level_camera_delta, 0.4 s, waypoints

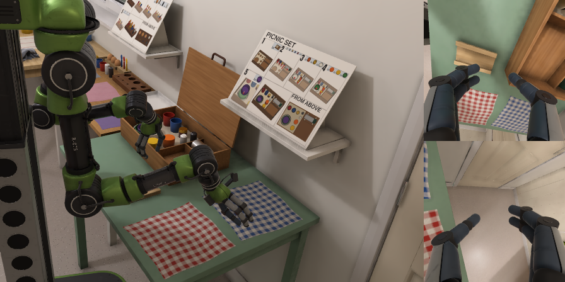R 168 843 1002, 70 64 -31, 31 -67 -67, 49, tips 0 -34 146, 12 32 146, -12 33 147. L -160 867 1406, 0 100 1, 67 -1 74, 50, tips 0 34 146, 12 -33 146, -12 -33 147. Base. Camera 1027, 4 49 87, 100 -9 0

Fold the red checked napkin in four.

R463528479532553507500t500500499i500500500m500500500 L528509416500510500500t500501500i500500500m500500500 B500500500
